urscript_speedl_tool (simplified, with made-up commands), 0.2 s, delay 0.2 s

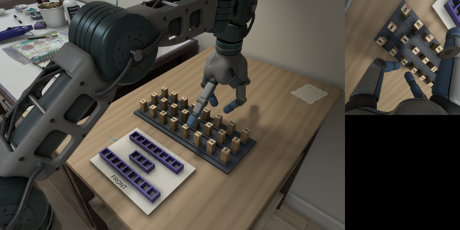R 122 419 531, 0 100 0, -71 0 70, 21, tips 0 -20 157, 124 0 138, 0 20 157, -124 0 138. Base. Camera 499, -2 65 76, 100 3 0

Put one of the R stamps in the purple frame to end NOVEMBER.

speedl(in_tool([0.000, 0.000, 0.000, 0.00, 0.00, 0.00]), a=5)
rq_move(222)
set_thumb([0.000, 0.000, 0.000])
set_index([0.000, 0.000, 0.000])
set_middle([0.000, 0.000, 0.000])
set_ring([0.000, 0.000, 0.000])
set_base([0.000, 0.000, 0.00])
